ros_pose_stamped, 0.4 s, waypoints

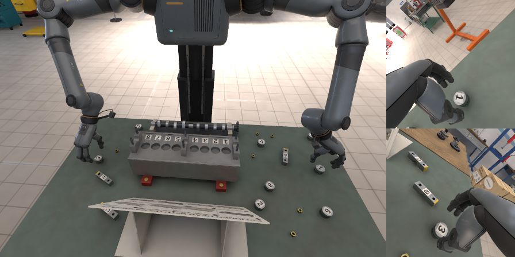R 432 -396 58, 1 1 -100, 97 -26 1, 60, tips 17 8 124, 27 85 125, 6 85 125, -13 40 67. L 404 556 60, 0 0 -100, -17 -98 0, 60, tips 17 -9 123, 27 -85 125, 6 -85 125, -13 -40 67. Base. Camera 917 85 704, -72 -8 -69, -9 100 -2
right_pose: {position: {x: 0.4321, y: -0.3959, z: 0.0585}, orientation: {x: -0.793, y: -0.609, z: -0.006, w: 0.001}}
right_gripper: {position: 0.0601}
right_thumb: {thumb_x: 0.0171, thumb_y: 0.0084, thumb_z: 0.1236}
right_index: {index_x: 0.0270, index_y: 0.0852, index_z: 0.1248}
right_middle: {middle_x: 0.0056, middle_y: 0.0849, middle_z: 0.1246}
right_ring: {ring_x: -0.0131, ring_y: 0.0402, ring_z: 0.0671}
left_pose: {position: {x: 0.4043, y: 0.5559, z: 0.0596}, orientation: {x: 0.996, y: -0.088, z: -0.001, w: 0.002}}
left_gripper: {position: 0.0597}
left_thumb: {thumb_x: 0.0171, thumb_y: -0.0087, thumb_z: 0.1234}
left_index: {index_x: 0.0270, index_y: -0.0848, index_z: 0.1247}
left_middle: {middle_x: 0.0056, middle_y: -0.0850, middle_z: 0.1246}
left_ring: {ring_x: -0.0131, ring_y: -0.0402, ring_z: 0.0671}
base: {forward: 0.0000, left: 0.0000, turn_left: 0.000}

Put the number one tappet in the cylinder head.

right_pose: {position: {x: 0.4329, y: -0.3960, z: 0.0584}, orientation: {x: -0.794, y: -0.608, z: -0.007, w: 0.001}}
right_gripper: {position: 0.0603}
right_thumb: {thumb_x: 0.0171, thumb_y: 0.0080, thumb_z: 0.1236}
right_index: {index_x: 0.0273, index_y: 0.0857, index_z: 0.1248}
right_middle: {middle_x: 0.0056, middle_y: 0.0850, middle_z: 0.1246}
right_ring: {ring_x: -0.0131, ring_y: 0.0409, ring_z: 0.0666}
left_pose: {position: {x: 0.4033, y: 0.5580, z: 0.0554}, orientation: {x: 0.996, y: -0.088, z: -0.001, w: 0.002}}
left_gripper: {position: 0.0596}
left_thumb: {thumb_x: 0.0171, thumb_y: -0.0089, thumb_z: 0.1233}
left_index: {index_x: 0.0271, index_y: -0.0846, index_z: 0.1248}
left_ring: {ring_x: -0.0131, ring_y: -0.0402, ring_z: 0.0676}
